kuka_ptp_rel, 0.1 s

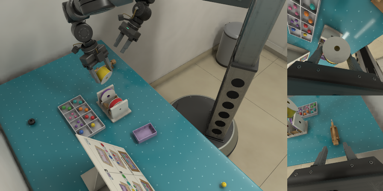R joints 64 -3 -125 75 -5 -28 -87, 488 149 875, 37 59 -72, 85 -52 0, 50. L joints 80 34 -121 75 -73 11 -64, 449 392 924, -38 10 -92, -26 -97 0, 71. Torso joints 917. Base. Camera 24 1030 1692, 23 -59 -77, -94 -35 0

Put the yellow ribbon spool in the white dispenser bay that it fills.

R: PTP_REL {A1 0.00, A2 -0.08, A3 0.00, A4 -0.05, A5 -0.06, A6 -0.03, A7 0.04}
L: PTP_REL {A1 -0.50, A2 -1.65, A3 -2.52, A4 -1.58, A5 -2.06, A6 0.94, A7 -4.03}
L: GRIP(61.3)
